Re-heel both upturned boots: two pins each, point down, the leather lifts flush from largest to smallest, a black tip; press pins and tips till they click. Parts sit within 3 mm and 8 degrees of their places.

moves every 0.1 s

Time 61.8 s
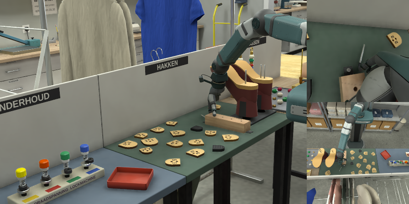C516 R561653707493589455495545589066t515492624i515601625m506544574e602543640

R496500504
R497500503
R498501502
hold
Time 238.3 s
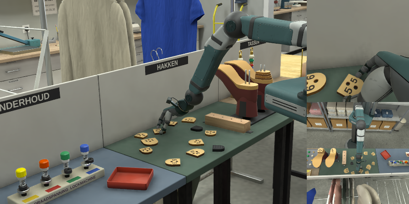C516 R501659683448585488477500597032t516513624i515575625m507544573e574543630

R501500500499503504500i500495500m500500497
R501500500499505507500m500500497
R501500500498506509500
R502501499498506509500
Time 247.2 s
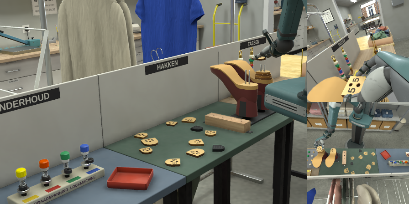C516 R622593736440550563573500569030t515516624i515577625m507544567e635496633

R514515505
R504510501
R502504500
hold
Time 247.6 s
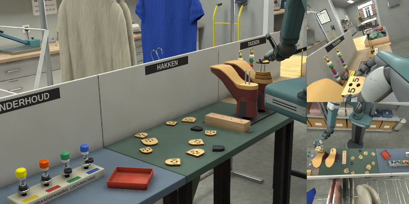C516 R625597737442550564574500567030t515516624i515577625m507544567e636499636

hold
R500500500499500499500
R500500500499499498500
R499500500499498495500
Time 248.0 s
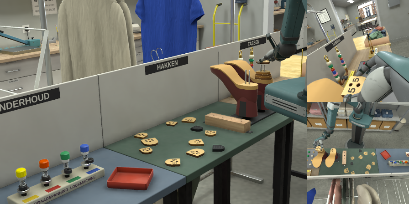C516 R625597737442551564574499567030t515516624i515577625m507544567e636498636

R499501500498497494500
R498501500498497493500
R499501500498497494500
R499503500499498496500
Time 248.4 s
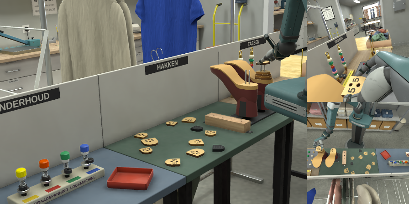C516 R625598737445558560570495571030t515516624i515577625m507544567e636498636

R500505500
R500507500
R500507500
hold
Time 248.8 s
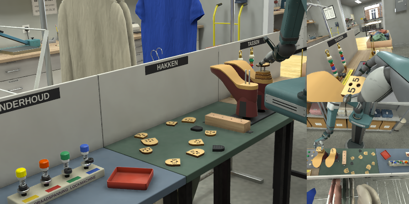C516 R625600737445559559570494571030t516516624i515577625m507544567e636499637

hold
hold
R500499500t500502500i500498500
R500497500t500499500i500499500
R500492500t500498500i500502500
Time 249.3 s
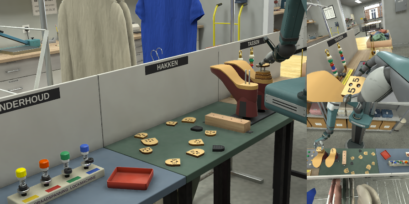C516 R625600737445559559570494571030t516515624i515578625m507544567e636499637

R500488500t500497500i500503500
R501491499
Rm500500503
Ri500501500m500500505
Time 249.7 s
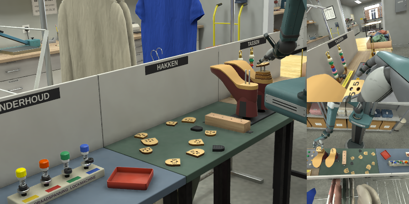C516 R625597737445559559570494571034t515513624i515581625m507544568e636497635

Rm500500505
R500499500t499507500i500494500m500500504
R500499500498499498500t499512500i500488500
R500499501495498496500t500508500i500491500
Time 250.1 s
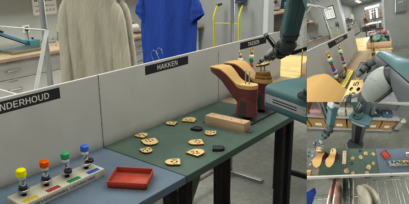C516 R625597737445559559570494571030t515515624i515578625m507544573e636497635

R499498501491496493500t501509499i501492499m499500500
R499498502488494489500t500502500i500497500m499500501
R500498503486492487500t500502500
R500499503486490487500t500503500i500496500m501500500
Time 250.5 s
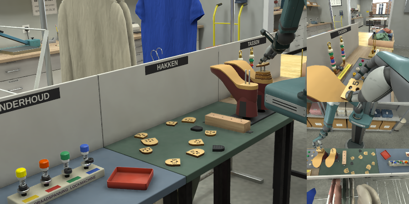C516 R625597737451576542562497578017t515524624i515569625m506543574e636494632

R500499502488491489500t501517496i502483496m500500497
R499500501492493492500t500504499i500495499m500500499
R500505500496496496500t500497501i500504501m500500501
R500512500i499510502
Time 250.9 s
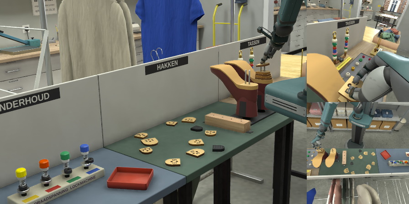C516 R625598737457586527554500584007t515531623i516562624m506543573e636494632

R501516500
R500517500i499504501
R500514500500500500500t499498500i499504501
R500511500t499498500
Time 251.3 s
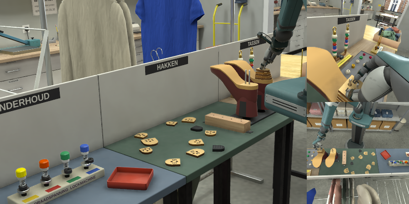C516 R625603737458586527554500584014t516527624i515568625m507543574e636497635

R501507500t499497500
hold
R500506500499500500500t498497500
Rt497498501
R500505500t497490501i498510500
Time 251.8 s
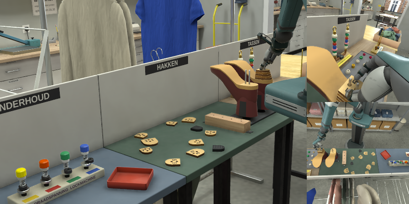C516 R625604737458586527554499584015t517526624i516568625m507543574e636498635

R500496499t497476500i499524499
R499486498t497470499i499529498
R490474490501499501500t499481499i500518499
R479471479501498502500t501496499i501502500
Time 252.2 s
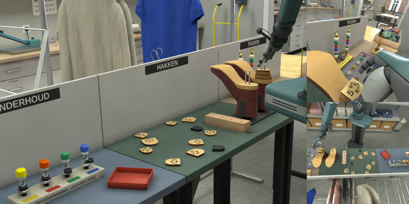C516 R622597734457586527553500585054t514500624i514595624m507543574e636494631

R468478468502496503500t501504500i500495501
R460488462502495504500i500494501
R456494458502494504500t500503501
R455498457502494504500
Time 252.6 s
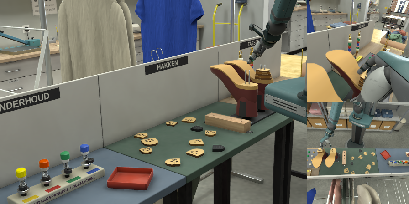C516 R606591718450583527546499589047t515504624i515589625m507543574e631485620

R454501457502493505500
R454506458501493505500
R457518461501492504500
R460530464501492504500
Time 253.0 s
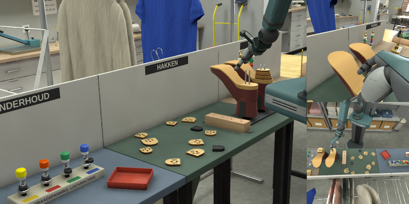C516 R587596700443579523536499593046t515505625i515588625m507543574e625483614

R464540468501493504500
R468546471501494504500
R470548473501494504500
R471549473501494503500
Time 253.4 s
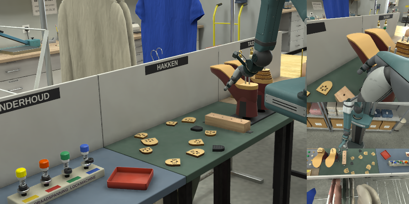C516 R574616688437575518528500596046t515505625i515588625m507543574e614492625

R472549474500493503500
R472549474500493502500
R472549474500493502500
R473549475500493502500
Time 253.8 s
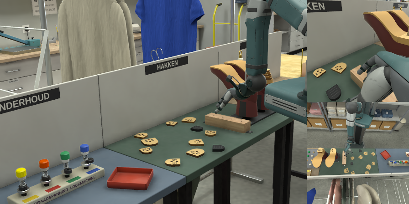C516 R562637677433573512517500598046t515505625i515588625m507543574e600511635

R478546478500494502500
R483541483500495502500
R490530491
R497520496
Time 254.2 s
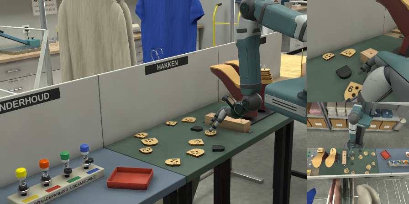C516 R556653671431572508512500599046t515505625i515588625m507543574e590528639

R500510499
R500503500
hold
hold
R500504500t500502500i500495500
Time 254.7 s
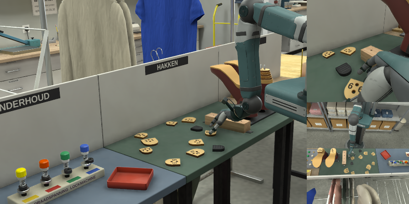C516 R556655671431572508512500599046t515505625i515588625m507543574e590531640

R500509500
R500510501
R501508500t500502500i500495500
R501504500t500502500i500495500
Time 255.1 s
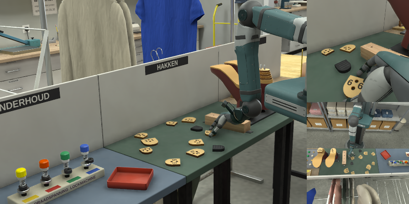C516 R556659671431572508512500599041t515507625i515583625m507543574e589535641

Rt500502500i500495500
Rt500502500i500495500
Rt500503500i500495500
Ri500495500
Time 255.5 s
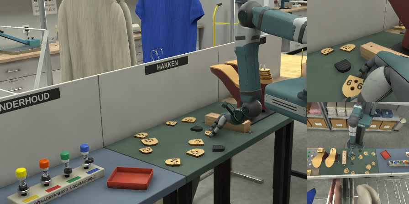C516 R556659671431572508512500599036t515509625i515577625m507543574e589535641

Rt500503500i500494500
Rt500504500i500494500
Rt500501500i500497500
R499500500500498496500t501503499i501497499m500500498
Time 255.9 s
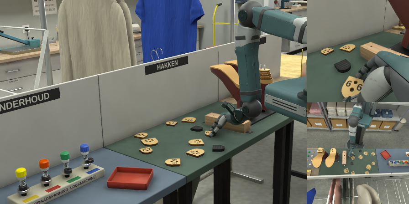C516 R556659671431572508512500599033t515510625i515573626m507543574e589535641

R499499501500495492500t501506499i501495499m500500497
R498498501500492487500m500500497
R497497501500488483500m500500497
R496497501500485480500t499504500m500500497
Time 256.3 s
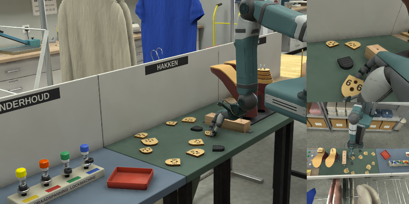C516 R555659671448585499497499600032t516511624i515573625m507543570e590529639

R496498502501482479500
R497498501503480479500
R497498501505478481500
R496499500506477482500
